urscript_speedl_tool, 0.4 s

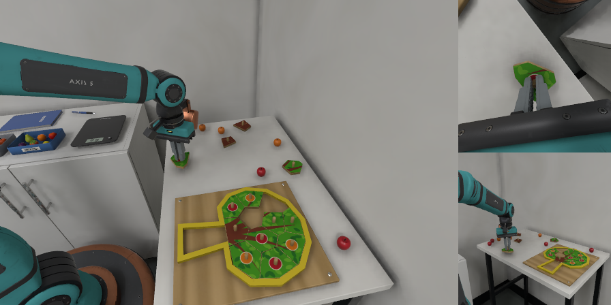R -175 440 571, 0 100 0, -95 0 31, 7. Base. Camera 483, -2 60 80, 100 4 0

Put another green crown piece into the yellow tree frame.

speedl(in_tool([0.073, -0.243, -0.024, 0.01, 0.01, -0.71]), a=5)
rq_move(255)
set_base([0.000, 0.000, 0.000])
